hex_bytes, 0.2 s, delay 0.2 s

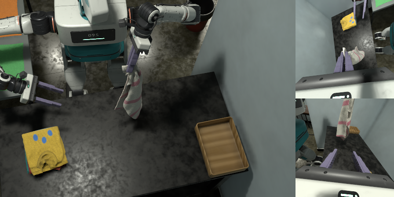R -288 1631 758, 88 46 -6, -3 -8 -100, 64. L 27 1354 772, -24 88 -41, -23 36 91, 5. Base. Camera 1882, 7 90 43, 100 -7 0

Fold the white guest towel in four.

80080080080080080080E800800800800800800FFF800800800
